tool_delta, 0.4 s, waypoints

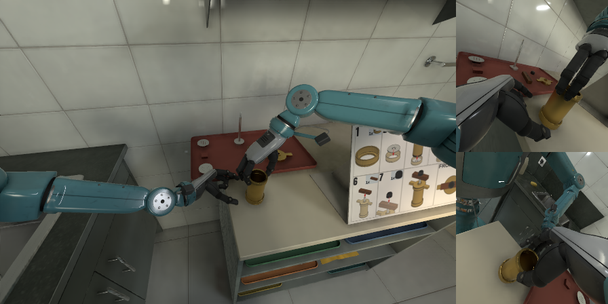R 84 354 315, 1 100 0, -93 1 -37, 49, tips 16 14 124, 24 78 125, 7 78 125. L 21 417 319, 90 42 -8, -9 1 -100, 50, tips 15 -2 125, 15 -91 125, 6 -44 74. Base. Head -10 40. Camera 455, 0 64 77, 100 0 0

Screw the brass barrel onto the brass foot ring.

R500501500500500403485t503533492i498483497m500484495 L500500500500500499499t500500500i500500500m500500499 B500499500
